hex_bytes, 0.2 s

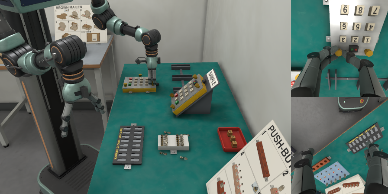R -219 477 628, 0 100 0, 61 0 79, 126, tips 0 -75 146, 12 74 147, -12 74 147. L 11 627 1136, 0 100 0, 7 0 100, 7, tips 0 14 145, 12 -11 146, -12 -11 146. Base. Camera 679, -2 54 84, 100 4 0

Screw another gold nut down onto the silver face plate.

8008008008008008000008008008008008008008008008007F5801805800803D59FFF800800800800800800800800800800800800
